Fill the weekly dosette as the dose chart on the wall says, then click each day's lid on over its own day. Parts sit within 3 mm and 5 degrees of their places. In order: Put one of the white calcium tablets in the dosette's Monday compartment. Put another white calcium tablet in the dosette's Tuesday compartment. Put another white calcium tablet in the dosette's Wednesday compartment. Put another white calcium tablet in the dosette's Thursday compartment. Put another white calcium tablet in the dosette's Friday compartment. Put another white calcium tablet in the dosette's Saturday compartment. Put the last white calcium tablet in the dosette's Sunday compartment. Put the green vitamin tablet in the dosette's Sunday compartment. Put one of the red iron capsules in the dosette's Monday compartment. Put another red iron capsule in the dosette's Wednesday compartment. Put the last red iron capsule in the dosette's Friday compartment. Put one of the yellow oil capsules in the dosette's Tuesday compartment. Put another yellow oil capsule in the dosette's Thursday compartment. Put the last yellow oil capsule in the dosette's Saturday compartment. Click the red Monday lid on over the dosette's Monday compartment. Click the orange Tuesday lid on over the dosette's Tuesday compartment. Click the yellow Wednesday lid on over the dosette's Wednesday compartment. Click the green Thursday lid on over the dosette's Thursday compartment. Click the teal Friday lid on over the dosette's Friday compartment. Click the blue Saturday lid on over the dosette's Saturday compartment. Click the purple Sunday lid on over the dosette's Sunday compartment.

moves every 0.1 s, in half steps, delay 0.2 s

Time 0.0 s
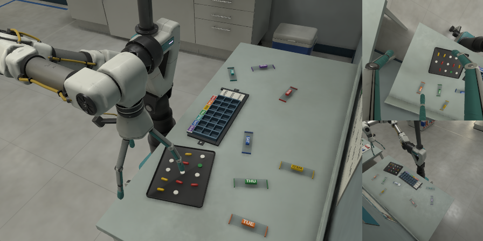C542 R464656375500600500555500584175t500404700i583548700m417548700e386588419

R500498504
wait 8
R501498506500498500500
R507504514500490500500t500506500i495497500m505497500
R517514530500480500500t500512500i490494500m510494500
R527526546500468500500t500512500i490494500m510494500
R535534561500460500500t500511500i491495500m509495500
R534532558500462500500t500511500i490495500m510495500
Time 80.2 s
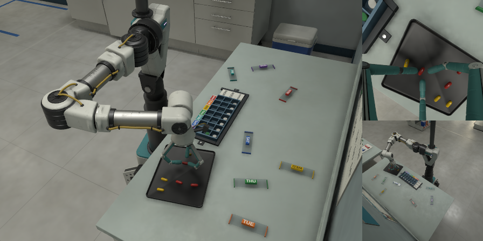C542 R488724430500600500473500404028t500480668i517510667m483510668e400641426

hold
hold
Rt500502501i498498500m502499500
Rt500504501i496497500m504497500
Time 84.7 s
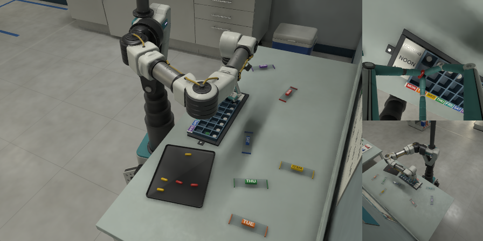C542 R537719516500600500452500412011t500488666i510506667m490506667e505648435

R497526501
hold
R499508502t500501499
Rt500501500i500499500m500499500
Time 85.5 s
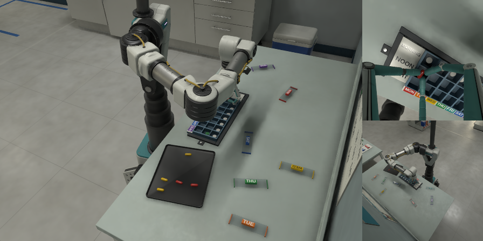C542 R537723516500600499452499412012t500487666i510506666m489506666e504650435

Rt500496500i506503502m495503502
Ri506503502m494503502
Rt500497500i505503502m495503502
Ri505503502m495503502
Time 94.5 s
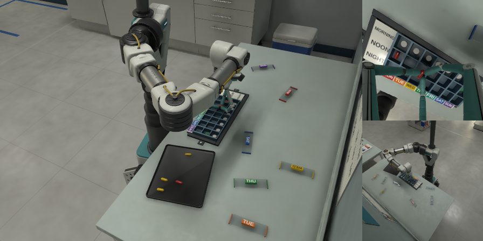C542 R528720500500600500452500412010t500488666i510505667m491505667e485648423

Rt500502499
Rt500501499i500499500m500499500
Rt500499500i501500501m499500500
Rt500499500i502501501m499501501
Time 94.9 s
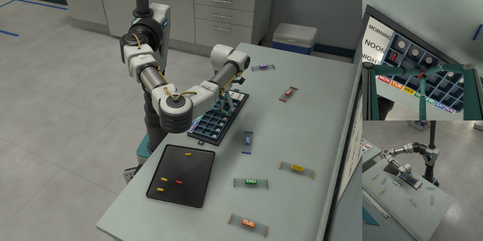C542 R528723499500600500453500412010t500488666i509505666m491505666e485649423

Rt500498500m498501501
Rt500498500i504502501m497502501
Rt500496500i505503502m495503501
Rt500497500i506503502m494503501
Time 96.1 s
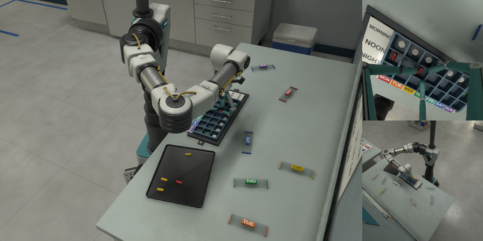C542 R528722499500600500453500412032t500478667i520512668m480511668e484649423

R442460394500498500500t500502500i497498499m503499499e351474458
R434474377t500502499i498499499m502499499
R432484370t500502500i498499500m502499500
R430494369499498502500t500501500i499499500m501499500
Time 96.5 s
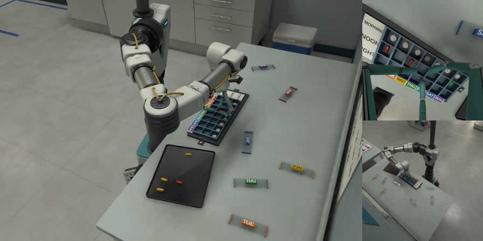C542 R523716489500600500453500412028t500480667i518510667m482510666e471646418

R431496367t500499501i500500501m500500501
R429498366497498501500
R429496366498498499500
R429496366
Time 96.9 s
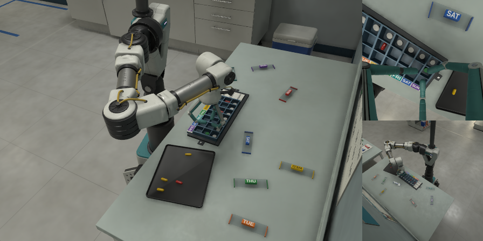C542 R512714466500600500455500411026t500480667i517510667m483510667e437643415

R429496366499498502500e358492535
R431498367499498502500e376496537
R431498367e389500540
R431496367498496499500
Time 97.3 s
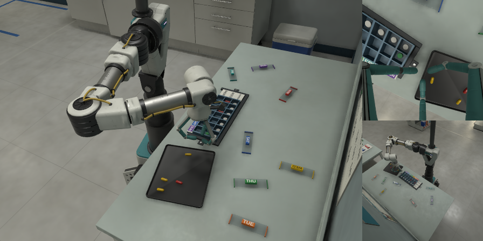C542 R501714445500600500455500410027t500480668i517510668m483510667e414642420

R430498369
R434502377
R441508388
R454520413
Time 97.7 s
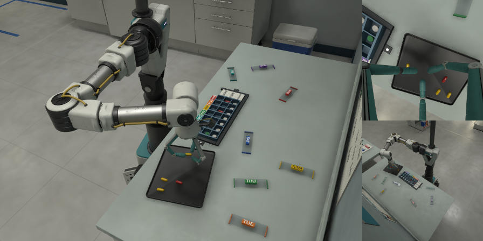C542 R491714427500600501457501410027t500480668i517510668m483510667e402642424

R466528438497498501500
R480532465
R489528484
R495518497
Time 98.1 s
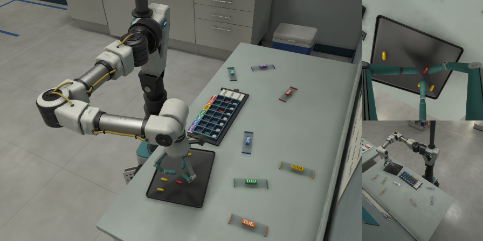C542 R484717411500600500457500410027t500480668i517510668m483510667e396640428

hold
hold
hold
hold
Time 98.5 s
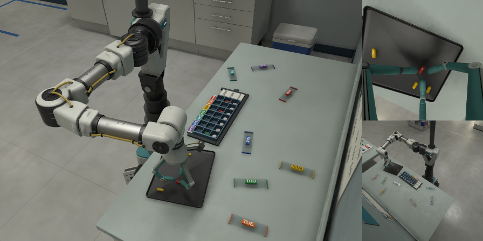C542 R482721409500600500458500409027t500480668i517510668m483510667e395640428

R499514502
R499530502502500501500e501508498
R498540503
R498538503
R501524503
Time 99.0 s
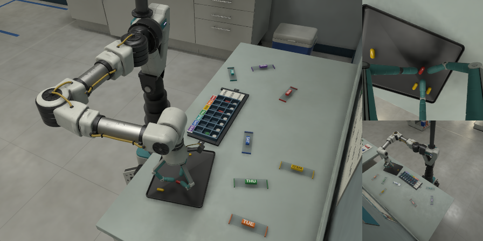C542 R482723409500600500458500409027t500480668i517510668m483510667e395640428

hold
R499504502
Rt500502501i497499500m502499500
Rt500504501i496498500m504497500
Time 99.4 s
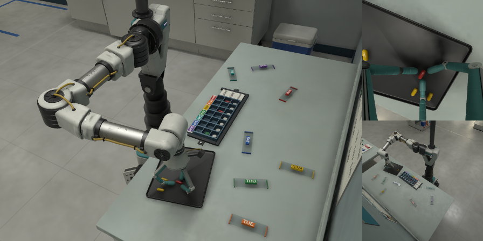C542 R482727409500600500458500409026t500481667i517510668m483510667e396641428

Ri496498500
Rt500504501i496497500m504498500
Rt500504501i496497500m504498500
Rt500504501i496498500m504498500
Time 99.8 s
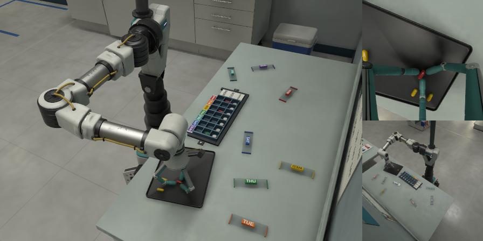C542 R482727409500600500458500409017t500485666i513508667m487507667e396641428

Rt500499501i499500500m500499500
Rt500501499i498499498m502498498
R499500502i498498498
R498492503t500502500i498498499m503499499
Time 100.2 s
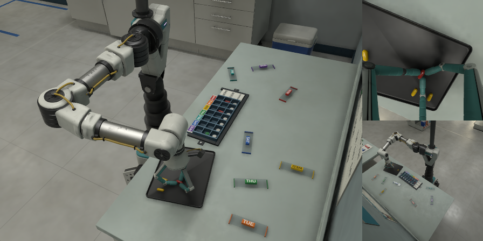C542 R482727409500600500458500409012t500487667i510506667m489506667e396641428

R500478507
R508462524500502500500
R522446547
R537436579
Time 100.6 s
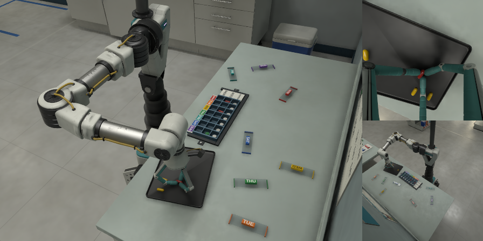C542 R482725410500600500458500409010t500488667i509506667m491506667e396641428

R550434604500502500500t500503499m500498500
R556446620
R559464626500504500500
R561482630
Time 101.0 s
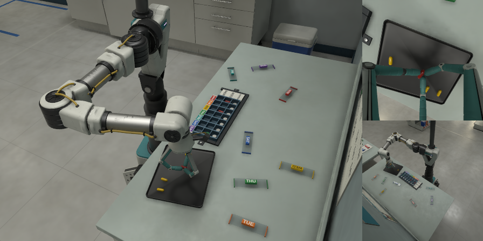C542 R489716423500600500457500410010t500488667i509506667m491506667e400641425

R561492630500504500500
R561496630
R561496630500504500500
R561498630e620510468
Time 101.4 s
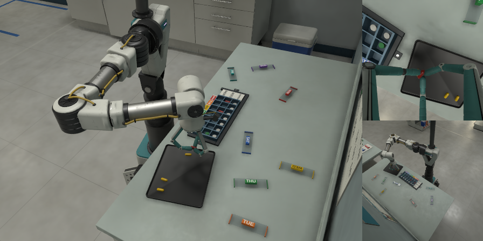C542 R498714440500600500455500411010t500488667i509506667m491506667e410641421

R561498630t500502498i500497500m500498500e627506473
R561498630503504499500e640502483
R560498629
R556498620500504500500
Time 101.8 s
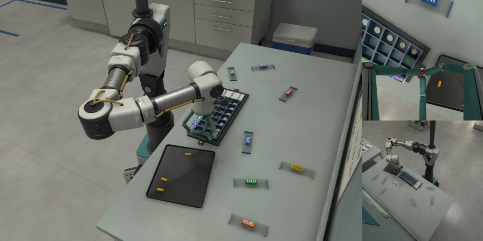C542 R508714459500600500454499411010t500488667i510506667m491506667e429643416

R549498608
R537504586500502500500
R526512562501502498500
R514520538
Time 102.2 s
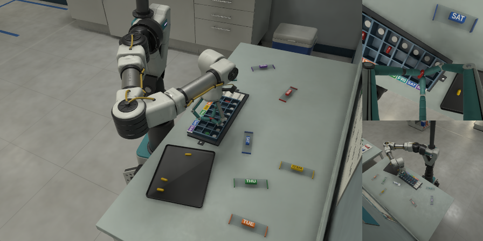C542 R517714479499600499452499412010t500488666i510505667m491506667e458644415

R507522519
R502516508
hold
hold
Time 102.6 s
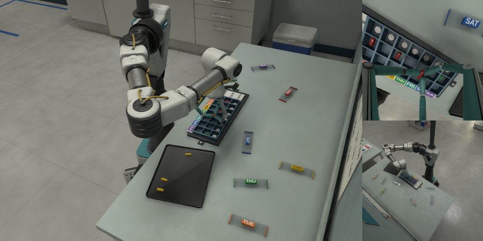C542 R519717483500600500452500413010t500488666i510505667m491506667e463645416

hold
hold
R496510502500498500500
R496522502
R496530502
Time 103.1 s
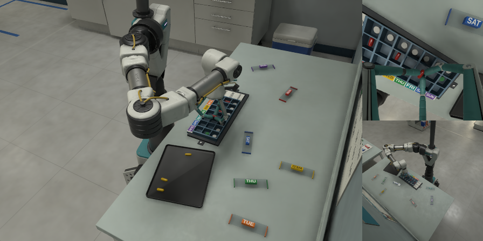C542 R520719483500600500452500412010t500488666i510505667m491506667e463646416

R498528503
hold
R498508503t500502499i499499499
Rt500501499i500499500m500499500
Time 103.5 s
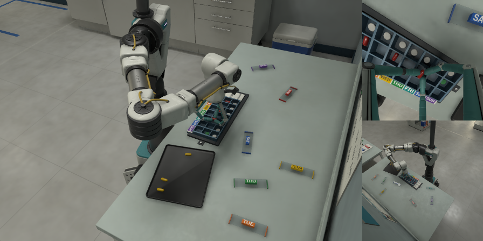C542 R519723483500600500452500412010t500488666i510505667m491506667e462647416

Rt500499500i501500501m499500501
Rt500499500i501501501m498501501
Rt500498500i502501501m497501501
Rt500498500i503502501m496502501
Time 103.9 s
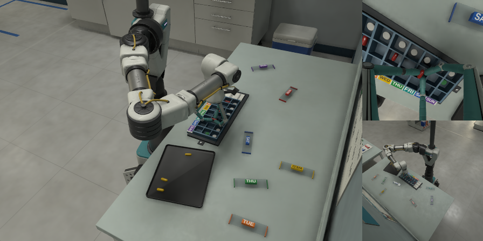C542 R519723483500600500452500412011t500486667i510505666m491506666e462647416

Rt500496500i506503501m495503501
Rt500498500m494503502
Ri506504502m495503502
Rm496502502
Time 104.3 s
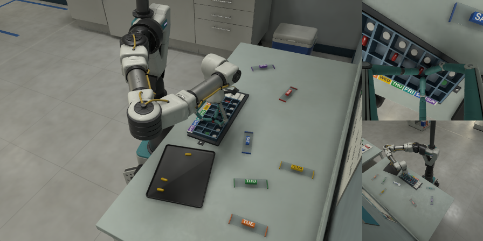C542 R519723483500600500452500412017t500484666i513506666m488508666e462648416

R499500502t500496501i507505502m493504502
R499492502t500495501i507505502m493504502
R497480498500498500500t500495502i506504503
R486464481500494500500t500496502i503503502m496502502
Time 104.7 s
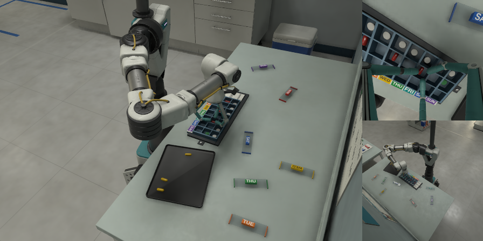C542 R519723483500600500452500412027t500481666i518510667m482510667e462647416

R471450460500488500500t500499500i500500499m500499500
R452452431500482500500t500503498i496498497m504497498
R435460408500476500500t500502499i498498499m503499499
R426476393500474500500i499499500m502499499
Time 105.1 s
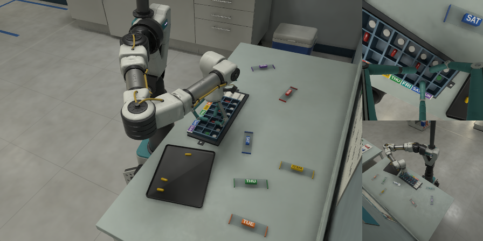C542 R517718480500600500456500410033t500478668i521512668m480512668e458646415

R422486385500472500500t500502500i498499500m502499499
R420494384500472500500t500500501i499500500m501500500
R421496382497472501500t500502499i497499499m503499499
R426502390497472501500t500499501i500500501m499500501
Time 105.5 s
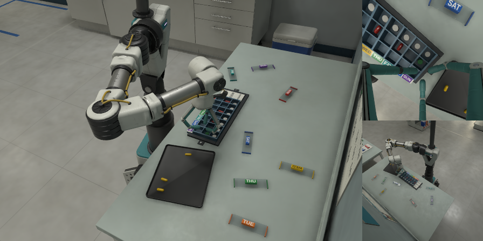C542 R504714461500600501470501405026t500481667i518510667m483510666e428643416

R434508403497474501500m499500501
R448520426499478502500t500499501
R463530447500484500500
R476532470500490500500e463500517
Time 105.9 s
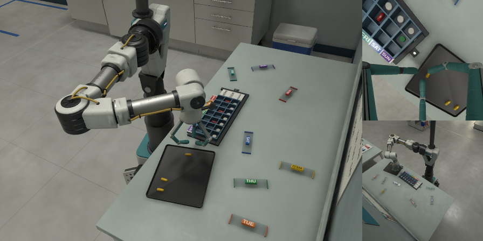C542 R495715446500600500482500402027t500480668i517510668m483510667e412642420

R488528485498494499500e482504510
R495518497
hold
hold
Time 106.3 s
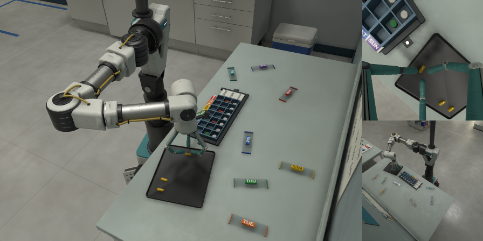C542 R491720441500600501488501401027t500480668i517510668m483510667e404641423

hold
hold
R501512503
R502528504
R502538504
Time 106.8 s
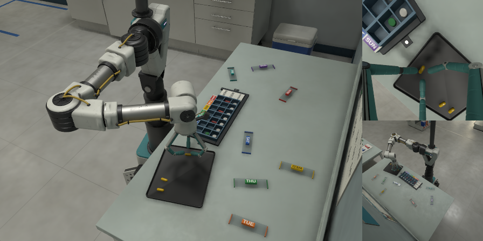C542 R491721441500600500489500401027t500480668i517510668m483510667e404642424

R501536503
R500524504
R498512503500502500500
hold
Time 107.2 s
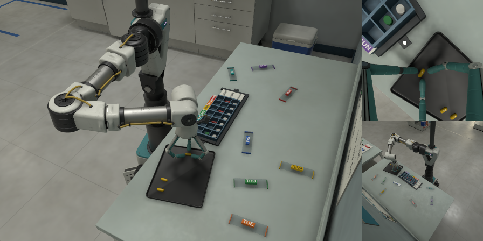C542 R491726441500600500489500401027t500480668i517510668m483510667e405642423

R499502502t500502501i498498500m502499500
Rt500504501i496497500m504498500
Ri496497500
Rt500504501i496498500m504498500
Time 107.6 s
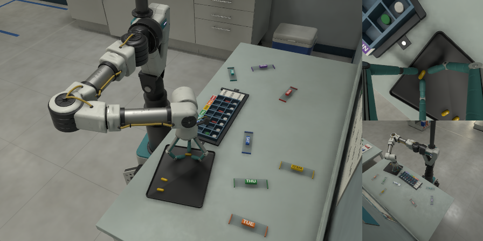C542 R491727441500600500488500401026t500482667i517510667m483510667e405642423

Rt500504501i496498500m504498500
Rt500504501i496498500m504498500
Rt500499501i499500500m500499500
Rt500501499i498498498m502498498
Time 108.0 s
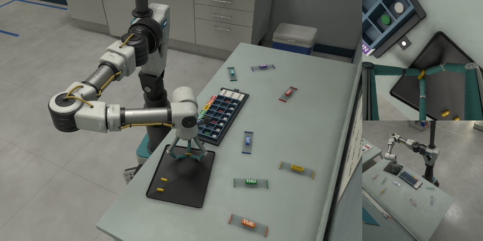C542 R491727441500600500488500401014t500488666i512507667m488507667e405642423

R497500501
R497490501i498498499m503498499
R500478504
R508462522500502500500
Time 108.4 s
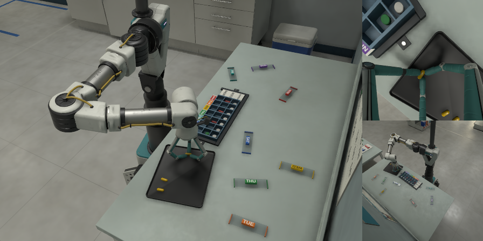C542 R491727441500600500488500401012t500488666i511506667m489506667e405642423

R518448545500506500500
R534438577500512500500
R546434599500514500500
R552446615499516502500t500503499m500499500
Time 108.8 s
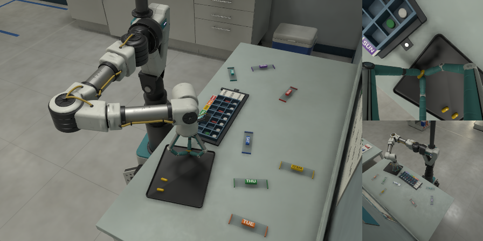C542 R492723443500600500487500401010t500488666i510506667m491506667e407642422

R555464621499518502500
R556482624500518500500
R556492624500518500500e647506478
R553496625500518500500
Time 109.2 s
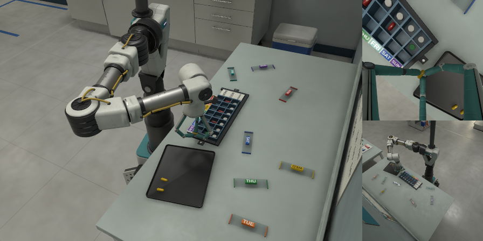C542 R500715459500600500479500402010t500488667i510506667m490506667e423643417

R553496625500518500500
R556498624500518500500
R556498624501518498500
R556498624501518498500e661502535
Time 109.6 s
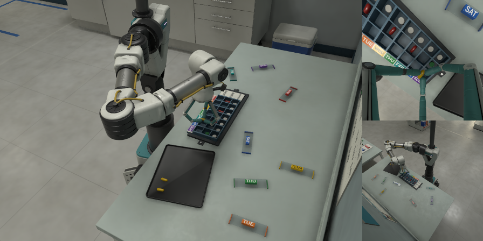C542 R510714480499600499468499405010t500488667i510506667m490506667e455644415

R554498623503518499500i500498500
R549498615501518498500
R544500605500516500500
R535506582500514500500
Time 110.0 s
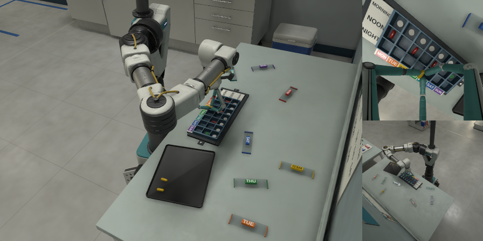C542 R519714498500600500459500409010t500488667i510506667m490506667e482644421

R525512561500512500500
R512520536
R505520518501504498500
R502516508
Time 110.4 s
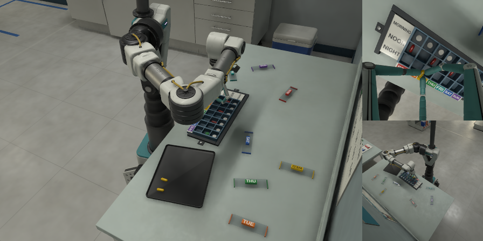C542 R524715510499600499453499412011t500488667i510506667m490506667e494645428

hold
hold
hold
hold
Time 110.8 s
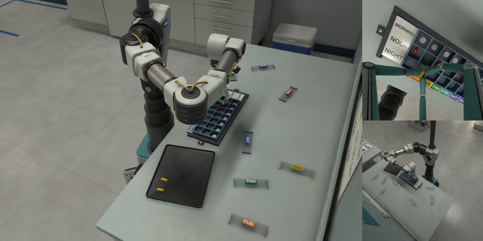C542 R525718512500600500452500413011t500488667i510506667m490506667e496647429

R497512501
R497524501500498500500
R496530502
R499528502
R498518503
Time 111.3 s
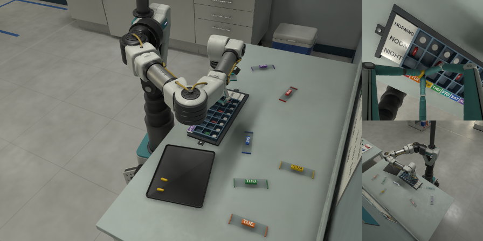C542 R525720512500600500452500412011t500488667i510506667m490506667e496648429

Rt500502499m500499500
Rt500501499i500499500
Rt500499500i501500501m500500501
Rt500499500i501501501m499501501
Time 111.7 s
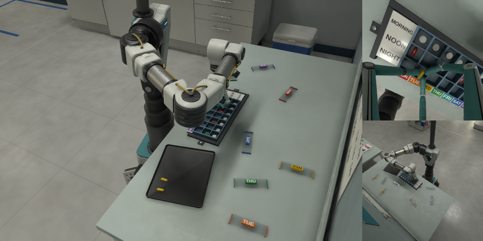C542 R525723512500600500452500412011t500488667i510506667m490506667e496650429

Rt500498500i502501501m498501501
Rt500498500i503502501m496502501
Rt500496500i505503501m494503501
Rt500498500i506503502
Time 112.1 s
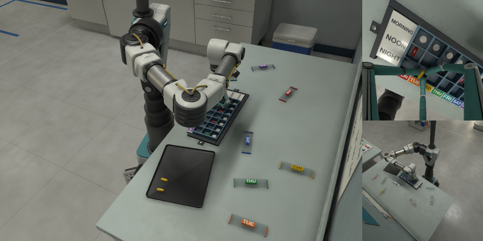C542 R525723512500600500452500412012t500486667i510506666m491506666e496650429

Rt500498500i506503502m495503502
Ri505502502m496502502
R499500502t500496501i506503502m494503502
R499492502t500495502i506503503m493503503
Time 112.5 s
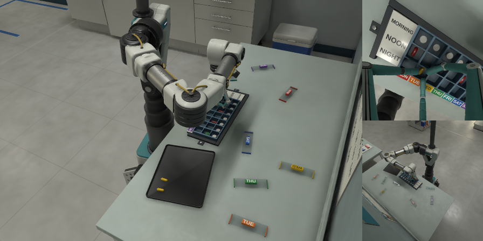C542 R525723512500600500452500412020t500484666i514508666m486509666e496650429

R497480498t500495502i506503503
R487464480t500496502e466474478
R473452457i500500501m500499500
R454452423500498500500t500501500i497499499m503499499
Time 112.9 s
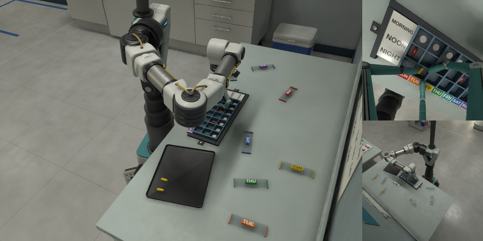C542 R525722512500600500452500412031t500480668i520511668m480511668e495649429

R439460396t500502499i496498499m503499499
R429476378m502499499
R423486372500498500500
R422494371
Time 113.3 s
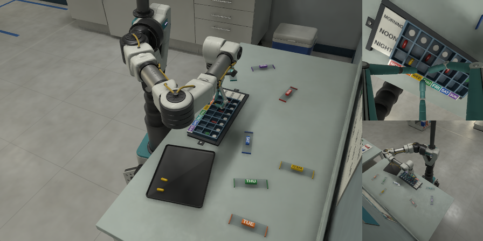C542 R520716502500600500453500412030t500479668i519511668m482511668e482645422

R423496372497498501500
R424496370497498501500
R424498370
R423498369499498502500
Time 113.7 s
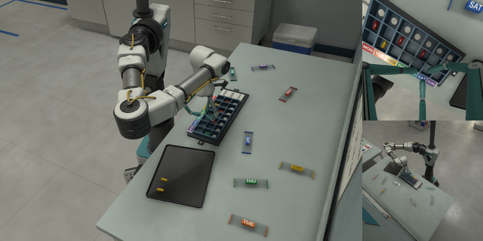C542 R508714482500600501454501411028t500480667i517510668m482510667e450644414

R423498369
R424498367497496501500e327492555
R424498367
R425498369498496499500
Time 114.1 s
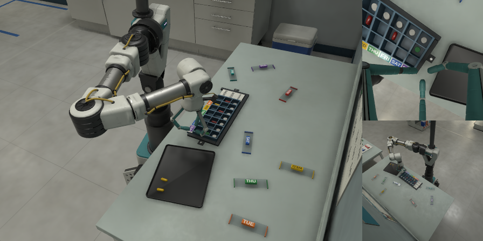C542 R496714461500600501454501411028t500480667i517510668m482510667e419642418

R424498370
R424498370
R424498370499498502500e415498555
R428502380e439500544
